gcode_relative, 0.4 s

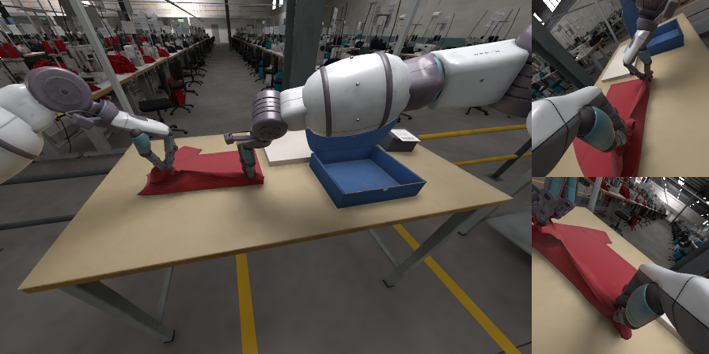R 747 -58 59, -4 1 -100, 98 20 -4, 0, tips 21 47 154, 31 63 155, 6 61 154. L 754 195 122, -1 -1 -100, -58 82 0, 0, tips 19 -49 153, 31 -63 155, 7 -63 154. Base. Camera 258 -17 432, 76 -15 -63, -20 -98 0

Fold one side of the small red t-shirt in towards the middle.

T1 G91 G1 X0.4 Y-0.9 Z0.6
